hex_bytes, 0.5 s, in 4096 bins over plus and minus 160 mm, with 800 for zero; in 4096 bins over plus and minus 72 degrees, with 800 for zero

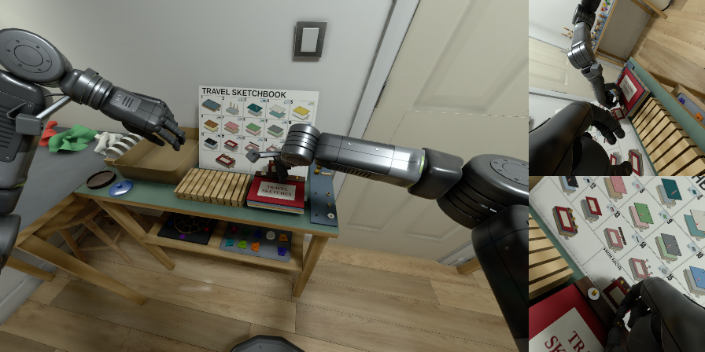R 47 399 423, 2 100 4, -16 -3 99, 5, tips 18 32 106, 18 60 108, 6 43 68, -10 42 60, -21 40 54. L -241 237 375, 8 90 42, -98 0 19, 30, tips 15 -24 124, 24 -69 125, 6 -69 125, -10 -40 66, -22 -39 59. Base. Head 4 33. Camera 1258, -1 68 73, 100 1 0

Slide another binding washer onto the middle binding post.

800800800800800800E7A8037CB8117F4852817800800800800800800800800800800800800800800800AEC800800800800800800800800800800800800800800800800800800800800
